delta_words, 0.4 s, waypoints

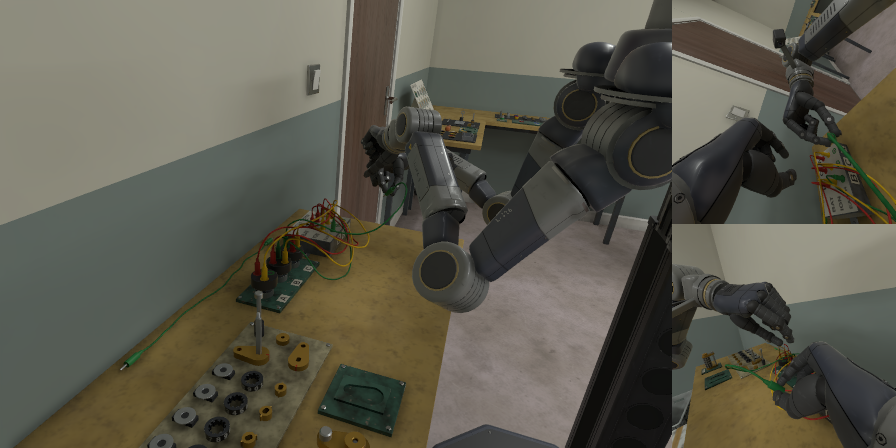R 148 349 1021, -3 56 -83, -91 -36 -21, 1, tips 15 34 124, 16 55 125, 7 45 63, -10 42 56, -22 42 51. L 97 291 995, -47 80 36, -18 32 -93, 8, tips 15 -30 124, 15 -63 125, 7 -44 74, -10 -40 66, -22 -39 59. Base. Camera 1333, 2 40 91, 100 -6 0

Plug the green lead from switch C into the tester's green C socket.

R left 31 up 11 near 8 tipnear 7 ccw 8 tipleft 4 close 1t501511497i502490496m500500500r500500500l500500500 L right 6 down 11 tipaway 0 open 1t500500500i500500500m500500500r500500499l501500499 B500500500
